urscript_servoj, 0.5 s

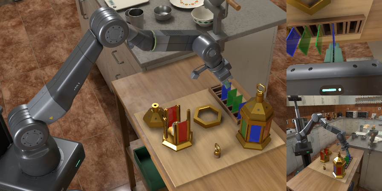R joints -45 57 53 -2 46 5, 638 487 924, 31 28 -91, -66 75 0, 2. Torso joints 437. Base. Camera 811 -728 1976, -30 68 -67, 94 33 -8
servoj([-0.7937, 0.9953, 0.9183, -0.0389, 0.7945, 0.0880])
rq_move(251)
set_torso([0.437])
set_base([0.000, 0.000, 0.0000])

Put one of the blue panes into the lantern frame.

servoj([-0.8099, 0.8764, 0.9448, -0.1477, 0.9037, 0.3462])
rq_move(255)
set_base([0.000, 0.000, 0.0001])
